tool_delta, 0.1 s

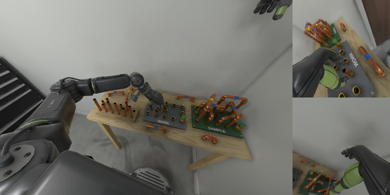R 341 38 362, 0 100 -1, 36 1 93, 96, tips 15 -12 123, 21 106 124, 4 106 125, -13 107 122, -28 104 102. L 56 483 344, 3 100 -2, -97 4 23, 32, tips 15 -23 124, 24 -70 126, 6 -70 125, -10 -41 60, -22 -40 54. Base. Camera 560, 0 74 68, 100 0 0

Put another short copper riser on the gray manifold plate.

R500500500 L499528478500503493499t500499500i500500500m500501500r500502504l501501504 B500500500
